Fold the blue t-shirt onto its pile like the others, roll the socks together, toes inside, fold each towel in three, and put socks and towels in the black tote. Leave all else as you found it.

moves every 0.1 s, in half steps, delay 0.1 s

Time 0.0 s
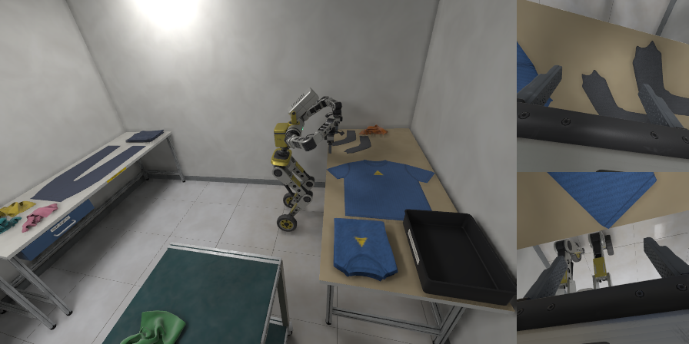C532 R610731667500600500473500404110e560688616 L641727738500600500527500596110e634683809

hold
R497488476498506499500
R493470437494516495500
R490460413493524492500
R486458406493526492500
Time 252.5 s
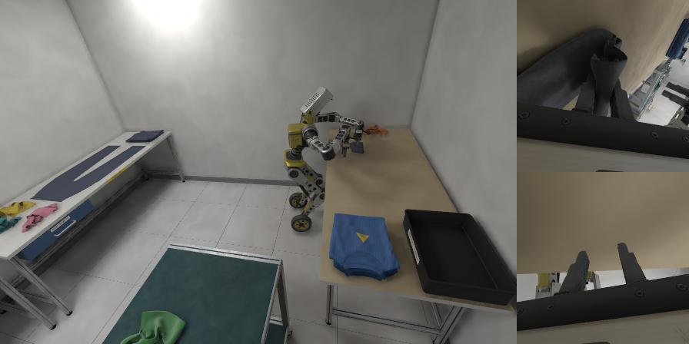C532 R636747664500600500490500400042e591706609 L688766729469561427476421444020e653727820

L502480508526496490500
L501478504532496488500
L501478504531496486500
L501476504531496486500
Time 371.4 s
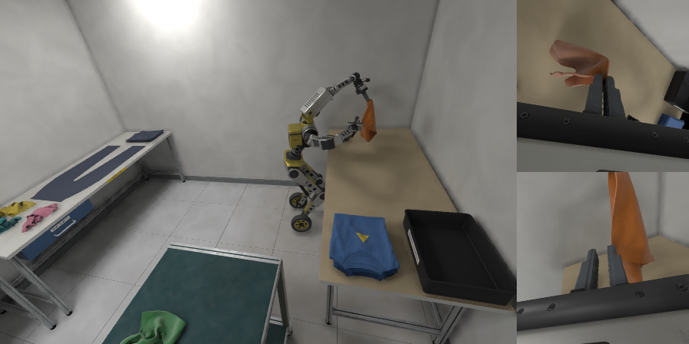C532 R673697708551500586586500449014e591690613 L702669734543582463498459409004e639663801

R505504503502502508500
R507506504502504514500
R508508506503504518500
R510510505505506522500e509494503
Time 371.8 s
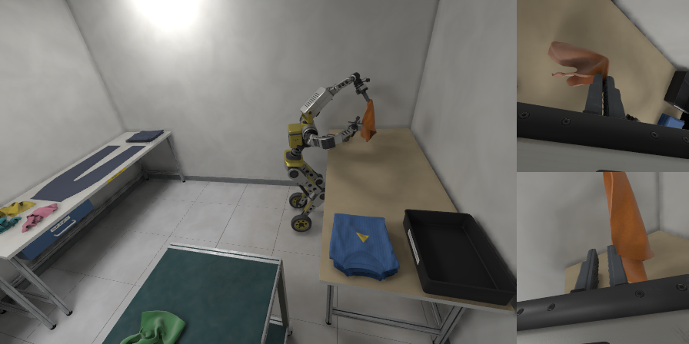C532 R674698708552503585585508448014e592689614 L702669734543582463498460409004e639663801

R512512507506508525500
R513512509506510527500
R514514510509512531500
R516514510511514534500
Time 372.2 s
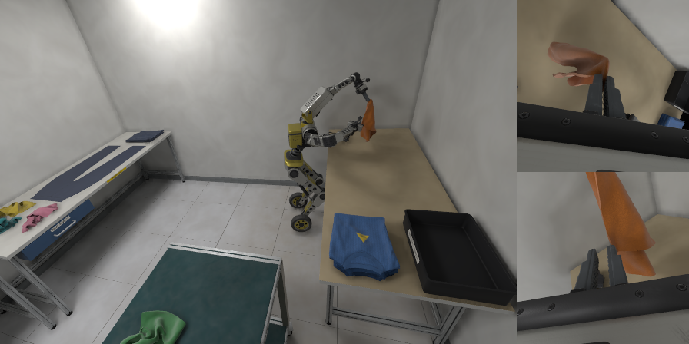C532 R677700710556510582578526443014e594686615 L702669734543582463498460409004e639663801

R517516509512516538500
R517518509514518540500
R517520509517522541500e520490511
R517520509519524540500e521486514
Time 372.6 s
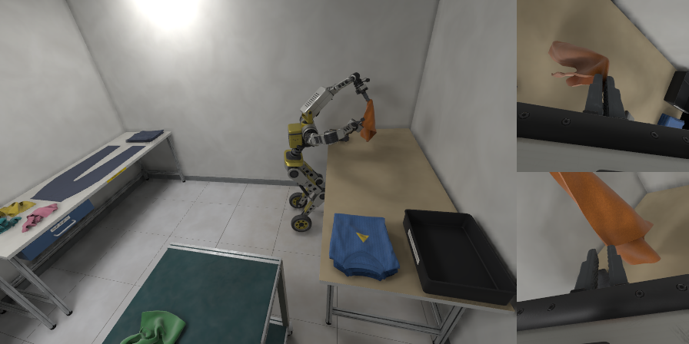C532 R681704712562519576559552439014e598682618 L702669734543582463498459409004e639663801

R518518511521526540500e522480518
R518518511524528543500e523478520
R516518512526530542500e524478522
R516518510527532542500e526480523
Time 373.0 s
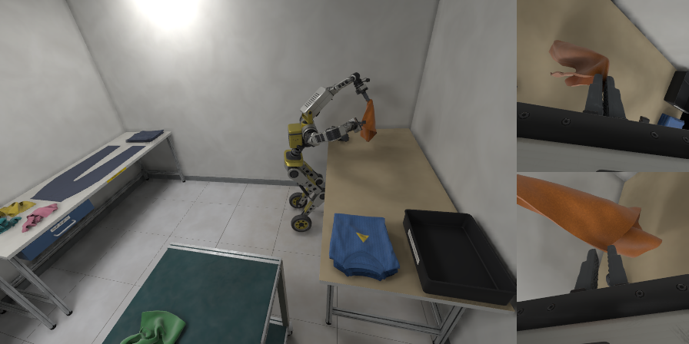C532 R685708715569528566527575440014e603678622 L702669734543582463498459409004e639663801

R514518510529534539500e527480525
R514516510532538536500e527482527
R512516513534540536500e528482529
R510514514537540533500e528482531
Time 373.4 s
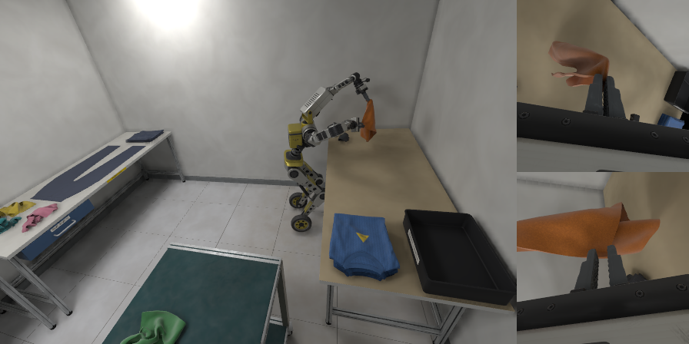C532 R688712717576536554489589457014e608674627 L702669734543582463498459409004e639663801

R508512512538540530500e528484531
R506512513540540528500e528486531 L500500500
R504510513541540525500e528488531
R502508514544540520500e529488533
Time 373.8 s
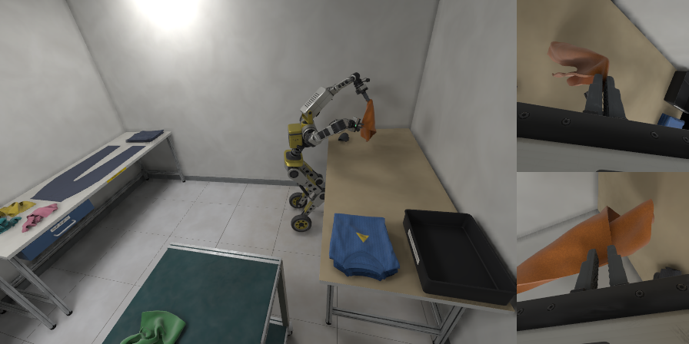C532 R689715720582540542460591491014e614671634 L702669734543582463498460409004e639663801

R500506513545540518500e527490534
R498506513545538516500e527492534
R496504514546538513500e525492534
R495502516545536511500e526494536
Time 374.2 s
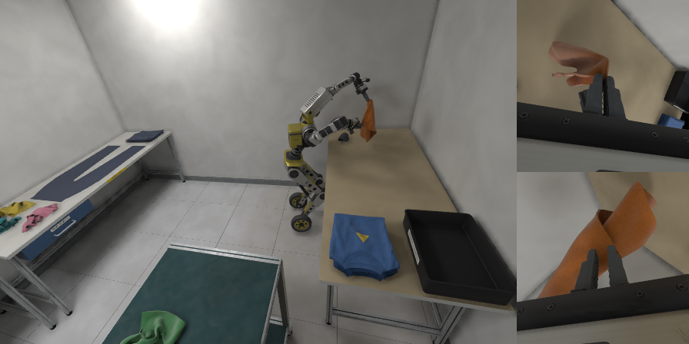C532 R689716723587539530452581533014e620668641 L702669734543582463498460409004e639663801

R494502514545534509500e523496535
R493500512545532505500e523496533
R491498513545530503500e521496533
R490498514543528504500e520498531
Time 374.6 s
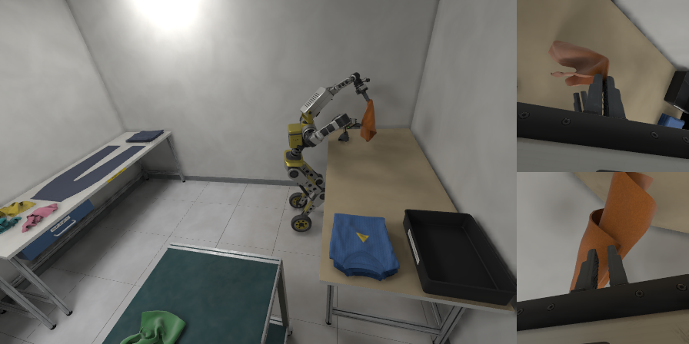C532 R688716726591536521461561569014e625667649 L702669734543582463498460409004e639663801

R490498514540526502500e518500530
R490498514540522500500e517500528
R489498512537520499500e515500527
R490498509535518498500e514500525
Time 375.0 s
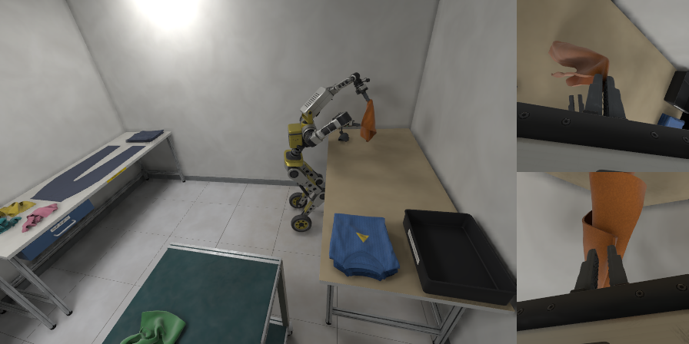C532 R685716729594532514474536590014e629667655 L702669734543582463498459409004e639663801

R490498509531516499500e511502524
R490496509529514499500e509502522
R490498509525514499500e510502520
R492498507522512497500e510502518
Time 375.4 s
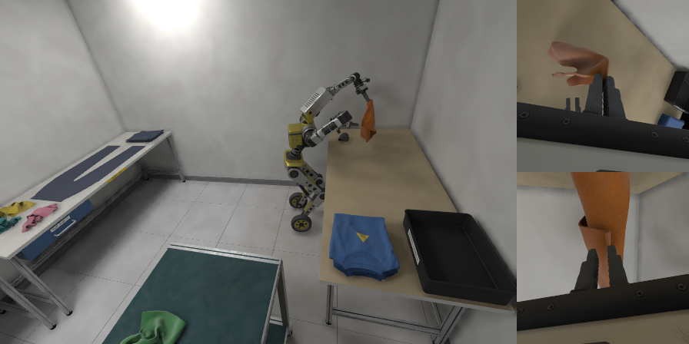C532 R683715731595529510486514598014e632667660 L702669734543582463498459409004e639663801

R494498506518508499500e506502513
R495498504514506498500e505502509
R496500501510504499500
R497500503506502500500
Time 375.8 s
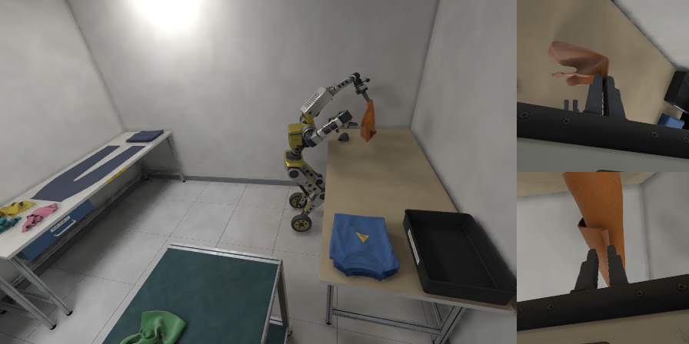C532 R682715732596526507492502600014e633668663 L702669734543582463498459409004e639663801

hold
hold
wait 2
R502500499500500500521
R510502499
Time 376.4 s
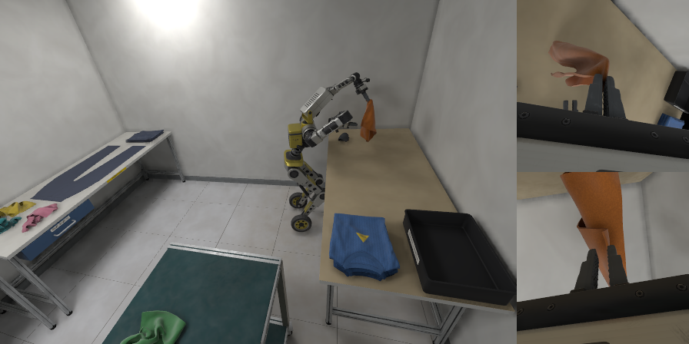C532 R682715732596526507492500600014e634668663 L702669734543582463498459409004e639663801

R519506500
R523508501
R523508501
R523506499e503502503
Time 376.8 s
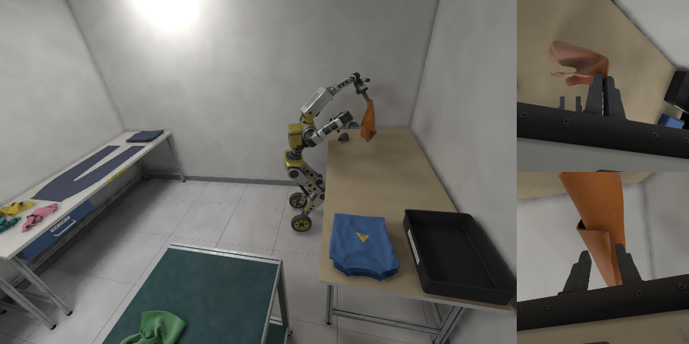C532 R685716732596526507492500600035e635670663 L702669734543582463498459409004e639663801

R523506501
R523506501499500498500
R523506501
R523506501
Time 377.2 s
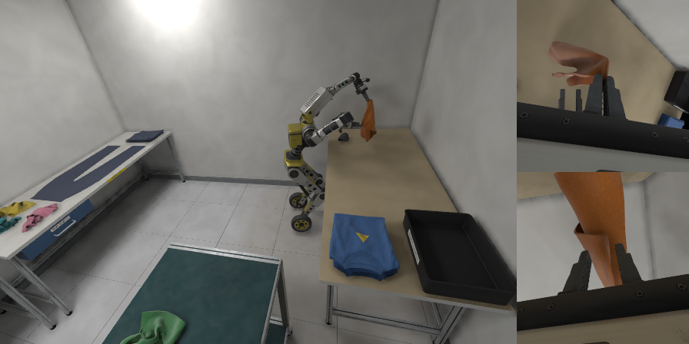C532 R690717732596526507493500600035e636671664 L702669734543582463498459409004e639663801

R523506501
R523506499
R521506500
R513504500
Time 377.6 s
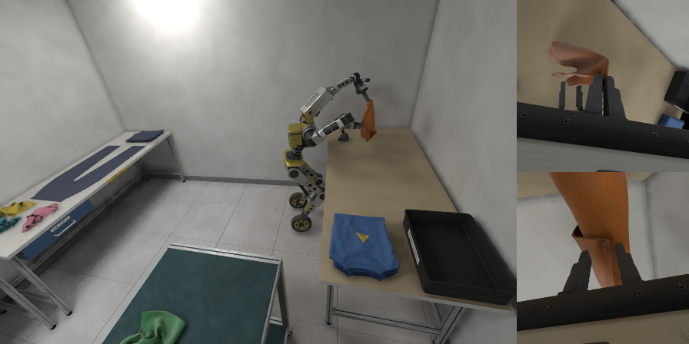C532 R695718732596526507493500600035e637673664 L702669734543582463498459409004e639663801

hold
R500500500
hold
hold
R500500500500500500491
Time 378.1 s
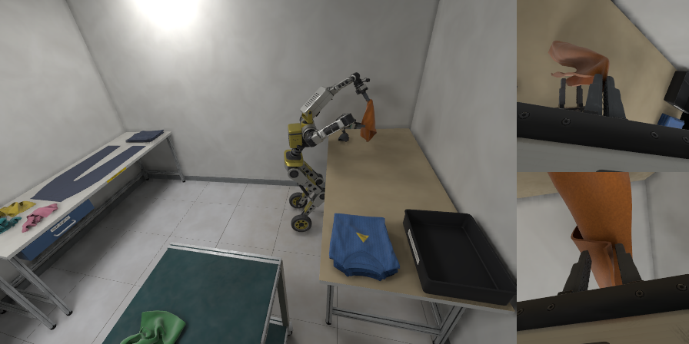C532 R697719732596526507493500600035e638674664 L702669734543582463498459409004e639663801

hold
R500500500500500500491
hold
R500500500500500500492
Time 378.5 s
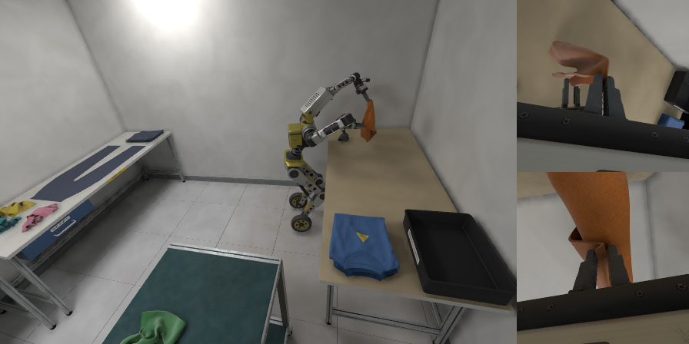C532 R697719732596526507493500600017e638674664 L702669734543582463498459409004e639663801

hold
R500500500500500500496
hold
R500500500500500500497
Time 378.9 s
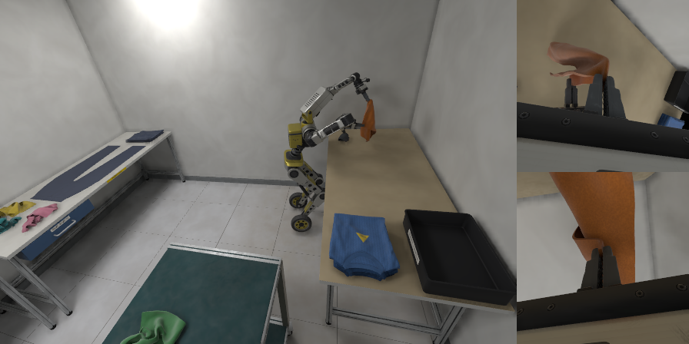C532 R697719732596526507493500600003e638674664 L702669734543582463498459409004e639663801

hold
hold
hold
hold
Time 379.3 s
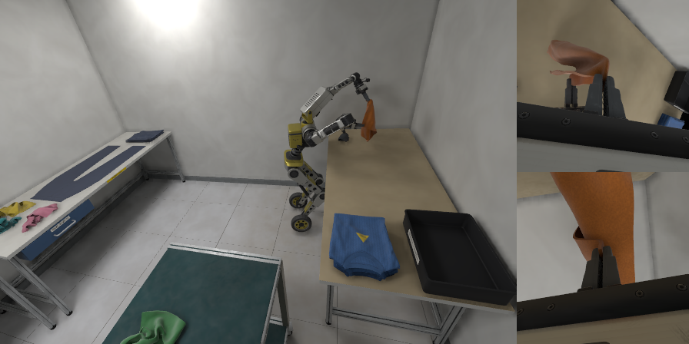C532 R697719732596526507493500600003e638674664 L702669734543582463498459409004e639663801

hold
hold
hold
hold
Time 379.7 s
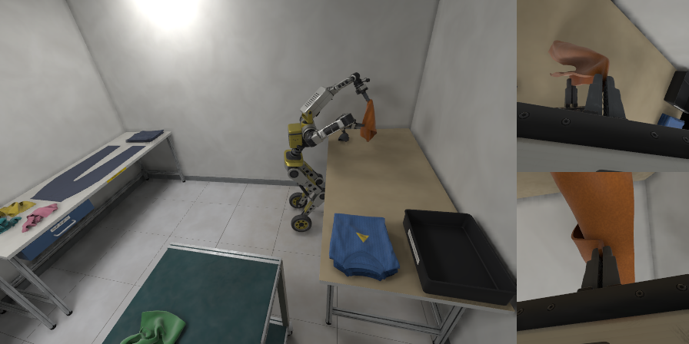C532 R697719732596526507493500600003e638674664 L702669734543582463498459409004e639663801

hold
hold
hold
hold
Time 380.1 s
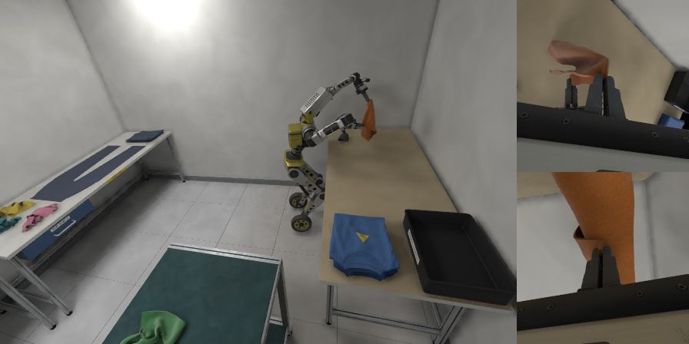C532 R697719732596526507493500600003e638674664 L702669734543582463498459409004e639663801

hold
hold
hold
hold
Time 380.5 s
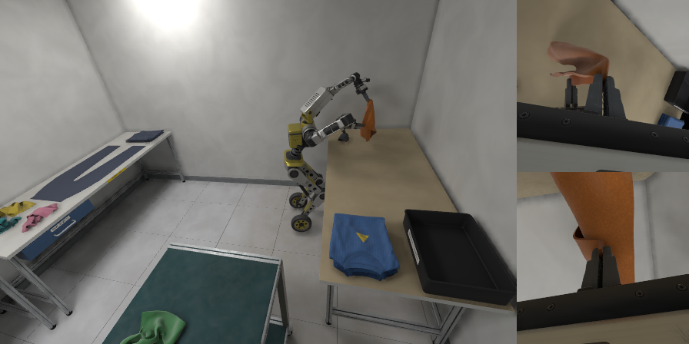C532 R697719732596526507493500600003e638674664 L702669734543582463498459409004e639663801

hold
hold
hold
hold
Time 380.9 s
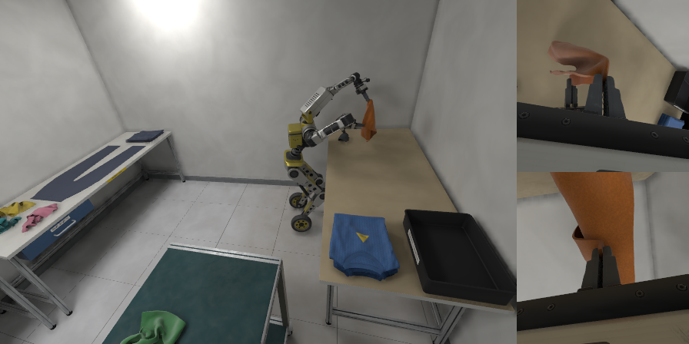C532 R697719732596526507493500600003e638674664 L702669734543582463498459409004e639663801

hold
hold
hold
hold
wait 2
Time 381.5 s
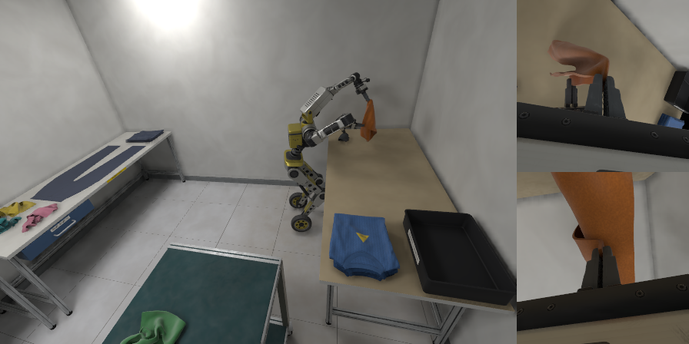C532 R697719732596526507493500600003e638674664 L702669734543582463498459409004e639663801

R499498498
R499498496501498502500 L500500500500502500500
R497498497499498502500
R496500495497496503500 L499498498501502502500
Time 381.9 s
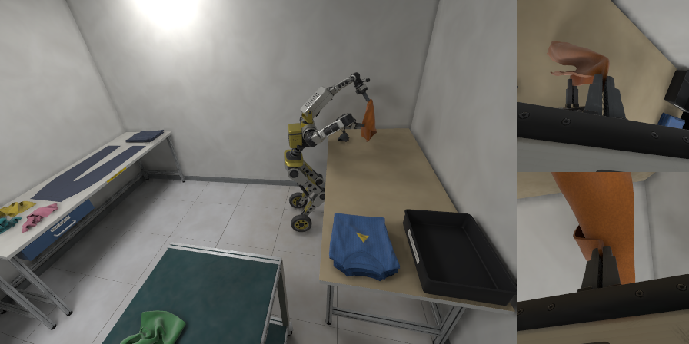C532 R697719732596526508492500600003e638674663 L702669734543582462497460409004e639663801

R496498493497496505500 L499498498501504502500
R496498489495496506500 L498500499502504501500
R497498490495494506500e485488484 L498500499502504501500
R495498489494494506500 L496498499502506499500
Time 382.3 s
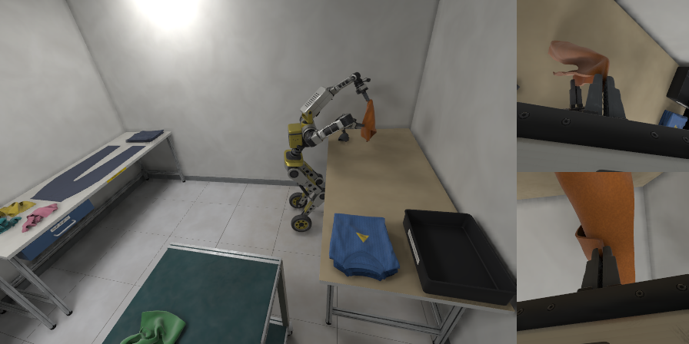C532 R696718730595530510489503599003e636673660 L702669734541583462495461408004e639663800

R493496485494492508500 L495498497502508499500
R491496484492492509500 L496500499502508501500
R490494482492492509500 L495500497502508501500
R490496482491490511500 L496500499502510501500
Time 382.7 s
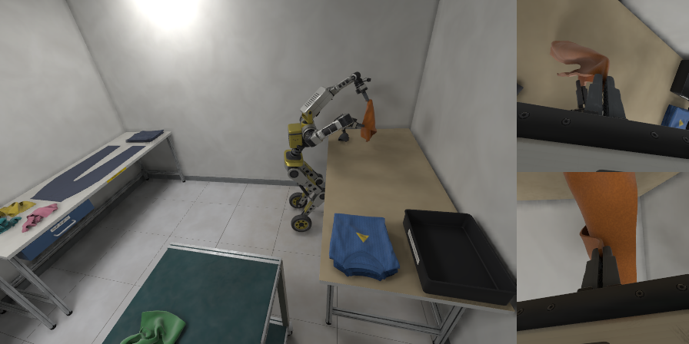C532 R694718727592536513483507598003e632670655 L701668734539584461489462408004e639664799

R488494481491488511500 L494500500502510501500
R487494479491488511500 L494500500502510501500
R485492479491488511500 L492500500504512501500
R485492477490488514500 L490502501505514503500
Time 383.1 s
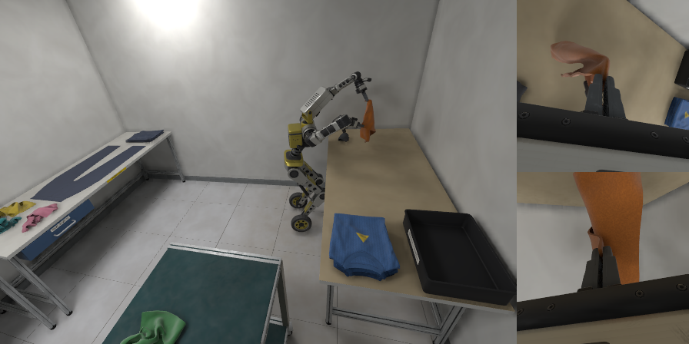C532 R692716723588544518474512596003e626669648 L699668734535585460483464408004e640664798

R484492474490488514500 L488502502505514503500
R482492474490488514500e460490472 L488502502504514501500
R480490475488486514500 L488502502504514501500
R479486473488486514500 L487504504505514503500
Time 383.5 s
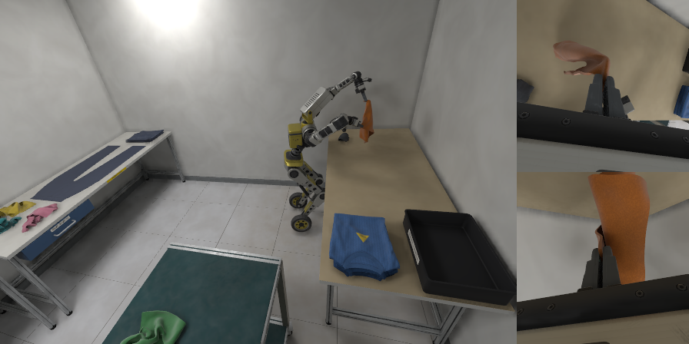C532 R688714717581554522464516592003e619668641 L697669734530587460474467409004e640664797

R479486471488486516500 L486506502505514503500
R479486471488486516500 L484506503504514501500
R477484472486484515500 L483506505505516503500
R474484470486484515500 L483508505505516503500
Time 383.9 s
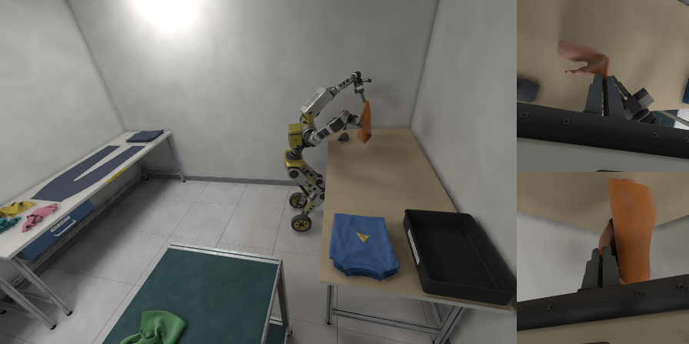C532 R683711711572565525453519586003e611668635 L694670735524588460465470411004e640665798

R474482470486484517500 L482510503505516503500
R474482470486484517500 L480510504505516503500
R473482473486484517500 L478510505504516501500
R473480473486484517500 L478512503504516501500
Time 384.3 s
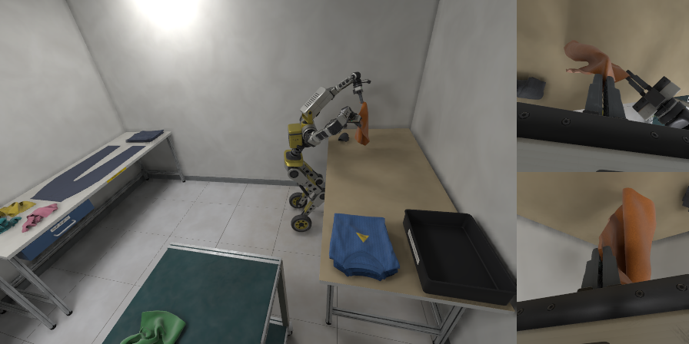C532 R678707705561575526441521578002e607670630 L690672736518590461455472415004e641665799

R473478473486484517500 L478512503505516503500
R471478473488484516500 L477512501505516503500
R471478475488484516500e489494499 L475512499505516503500
R472478477486484515500 L475512499505516503500
